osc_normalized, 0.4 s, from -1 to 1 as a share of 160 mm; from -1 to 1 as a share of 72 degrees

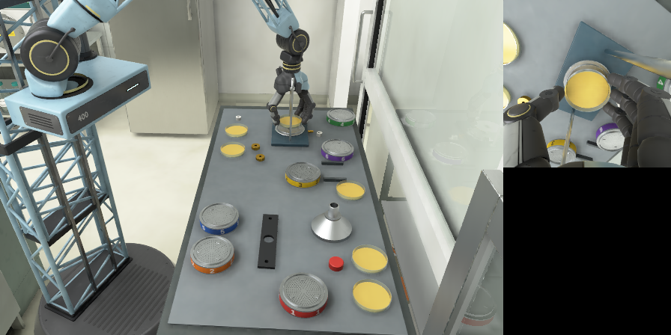R 542 511 72, 1 1 -100, 69 72 1, 80, tips 0 -52 176, 30 42 178, 0 51 178, -30 42 178. Base. Camera 1009 -757 787, -36 74 -57, 90 43 -1

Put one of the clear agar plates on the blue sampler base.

[-0.004, 0.000, -0.012, 0.000, 0.000, 0.000, 0.15, 0.000, 0.000, 0.000, 0.000, 0.000, 0.000, 0.000, 0.000, 0.000, 0.000, 0.000, 0.000, 0.000, 0.000, 0.000]
